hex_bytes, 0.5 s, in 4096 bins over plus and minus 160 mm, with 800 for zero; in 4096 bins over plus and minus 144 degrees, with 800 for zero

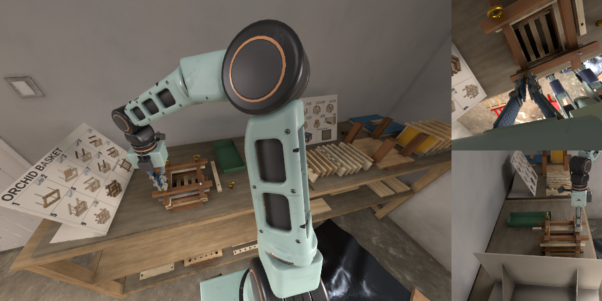R -239 462 351, 0 100 0, 100 0 10, 5. Base. Camera 629, 0 64 77, 100 0 0

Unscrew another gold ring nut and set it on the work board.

8008017FC803801643B30800800800
